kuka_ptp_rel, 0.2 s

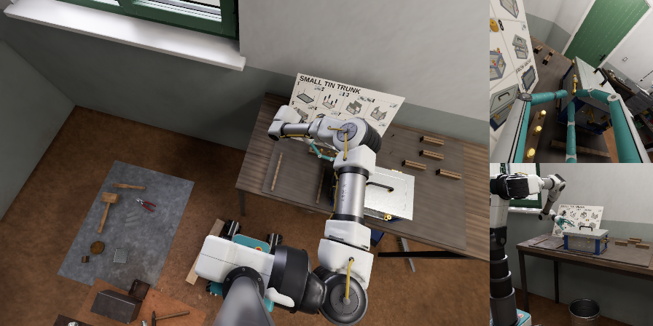R joints 98 1 -141 82 100 -115 -101, 535 -263 125, -20 -94 -28, -98 19 7, 20, tips 0 -16 199, 14 8 199, -14 8 199. Torso joints 402. Base. Camera 44 12 1051, 34 11 -93, 29 -96 0

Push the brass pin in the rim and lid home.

GRIP(21.0)
SET_middle({middle_x 1.0, middle_y -0.6, middle_z 0.0})
